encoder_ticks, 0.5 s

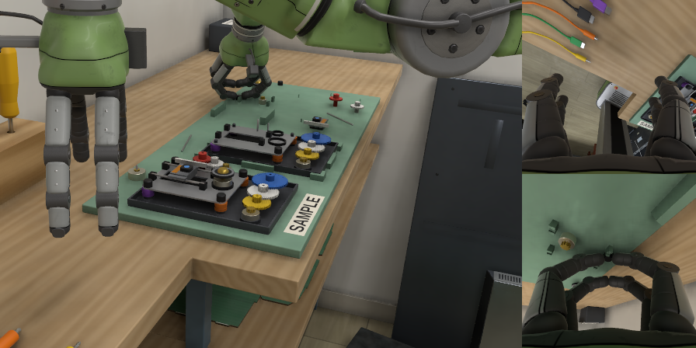R joints 3 8 30 65 128 105 104, 609 -306 20, 26 -34 -91, 79 61 0, 9, tips 18 -13 130, 18 12 130, -18 6 130, -18 -7 130. L joints 30 -19 88 46 116 153 -154, 434 403 143, 0 0 -100, 51 -86 0, 126, tips 18 74 147, 18 -74 147, -18 -74 147, -18 74 147. Torso joints 741. Base. Camera 120 814 374, 32 -86 -40, -92 -38 6
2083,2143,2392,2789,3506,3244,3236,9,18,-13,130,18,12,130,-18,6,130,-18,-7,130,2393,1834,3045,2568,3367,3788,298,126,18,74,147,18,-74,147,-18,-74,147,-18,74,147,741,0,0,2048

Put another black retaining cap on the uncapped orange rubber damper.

2043,2038,2501,2892,3434,3383,3127,0,18,-10,129,18,9,129,-18,2,128,-18,-4,129,2394,1833,3047,2569,3366,3788,298,126,18,74,147,18,-74,147,-18,-74,147,-18,74,147,741,0,0,2048
